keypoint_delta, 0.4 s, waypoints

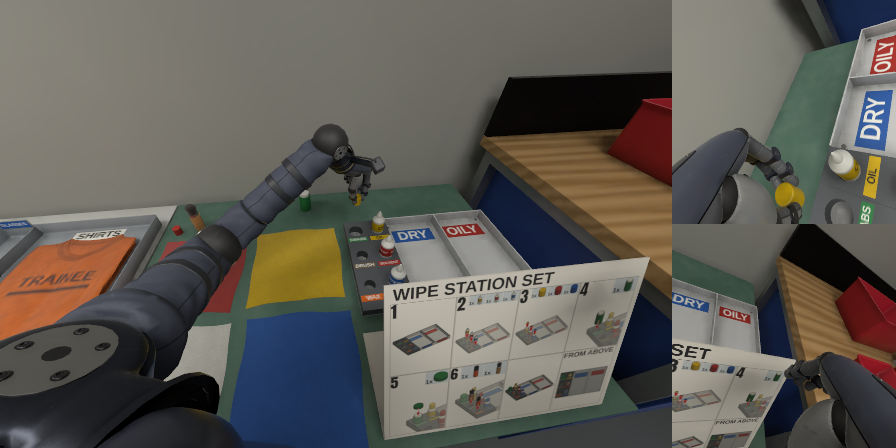R 403 233 111, 0 100 0, 41 0 91, 96, tips 15 -12 123, 21 106 124, 4 106 125, -13 107 122, -28 104 102. L 61 415 539, 0 100 0, -58 0 -82, 14, tips 15 -30 124, 24 -57 126, 6 -61 125, -10 -43 56, -22 -42 51. Base. Head 24 44. Camera 565, 0 69 72, 100 0 0

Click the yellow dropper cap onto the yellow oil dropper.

R500500500 L561502495508501513492501489t502479493i498512496m500509496r500500500l500500500 E500500
